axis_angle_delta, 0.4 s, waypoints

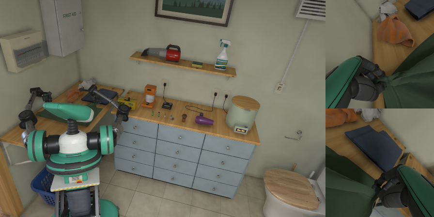R 684 -134 973, 0 1 -100, 96 -28 0, 0, tips 19 55 119, 27 58 127, 4 50 123, -12 50 122, -27 52 109. L 806 270 932, 10 -3 -99, -95 29 -11, 0, tips 20 -46 122, 28 -58 126, 5 -52 123, -12 -50 122, -28 -52 109. Base. Camera -1075 -170 2011, 81 -28 -52, -26 -96 10

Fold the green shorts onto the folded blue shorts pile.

right position: 2.5 -1.3 -2.8; rotation: 0.23 0.58 -0.78 4.7; thumb: 0.0 1.8 -1.1; index: -0.8 -2.1 -0.9; middle: 0.1 -0.4 -0.2; ring: 0.0 0.0 0.0; little: 0.0 0.0 0.0
left position: 0.6 -0.2 -1.2; rotation: 0.19 0.39 -0.90 1.3; thumb: 0.0 -2.6 -1.5; index: -0.8 2.1 -0.9; middle: 0.0 0.5 -0.3; ring: 0.0 -0.1 0.0; little: 0.0 0.0 0.0
base: 0.0 0.0 0.0
